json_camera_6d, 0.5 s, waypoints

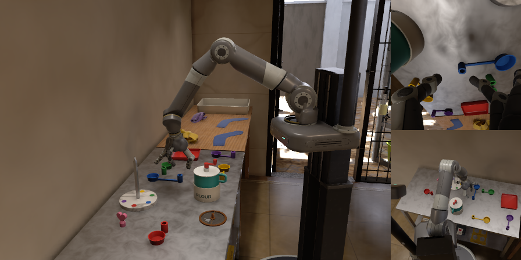R -77 177 1719, 12 84 53, -92 -11 39, 63, tips 0 -45 176, 30 125 157, 0 42 178, -30 125 157. Base. Camera 802, -2 -95 -30
{"arm": {"position": [-0.077, 0.177, 1.719], "rotation": [-0.382, 0.528, -0.758, -0.916, -0.107, 0.387], "gripper": 0.063, "thumb": [0.000, -0.045, 0.176], "index": [0.030, 0.125, 0.157], "middle": [0.000, 0.042, 0.178], "ring": [-0.030, 0.125, 0.157]}, "base": [0.000, 0.000, 0.000]}

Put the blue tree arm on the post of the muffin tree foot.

{"arm": {"position": [-0.088, 0.208, 1.729], "rotation": [-0.112, 0.785, -0.609, -0.988, -0.021, 0.155], "gripper": 0.064, "thumb": [0.000, -0.045, 0.176], "index": [0.030, 0.125, 0.157], "middle": [0.000, 0.042, 0.178], "ring": [-0.030, 0.125, 0.157]}, "base": [0.000, 0.000, 0.000]}
